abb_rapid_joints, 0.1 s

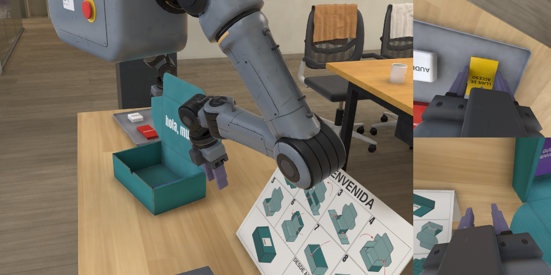R joints 10 42 -79 129 -18 -89 -73, 198 -105 124, 29 -4 -95, 14 99 0, 40. L joints 42 33 -22 14 -35 -42 102, 511 600 20, 4 23 -97, 98 -18 0, 54. Torso joints 571. Base. Camera -477 -855 706, 59 69 -42, 77 -64 2
T_ROB_R: MoveAbsJ [10.5,42.1,-79.0,129.0,-18.0,-88.7,-72.6], vmax, fine, tool0;
T_ROB_R: g_MoveTo 39.7;
T_ROB_L: MoveAbsJ [42.4,32.6,-22.1,14.4,-34.9,-42.3,102.4], vmax, fine, tool0;
T_ROB_L: g_MoveTo 54.1;
Set_torso [570.7];
Set_base [0.0,0.0,0.0];

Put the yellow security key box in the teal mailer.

T_ROB_L: MoveAbsJ [42.2,32.9,-22.3,15.1,-35.5,-42.4,103.2], vmax, fine, tool0;
T_ROB_L: g_MoveTo 51.3;
Set_base [-0.1,0.0,0.0];
